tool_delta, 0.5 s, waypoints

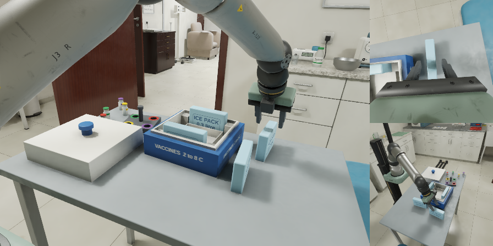R 257 277 660, 24 89 39, 86 -1 -51, 53. Camera 1190, 1 40 91, 100 -3 0

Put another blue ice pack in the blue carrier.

R494499535501500501500
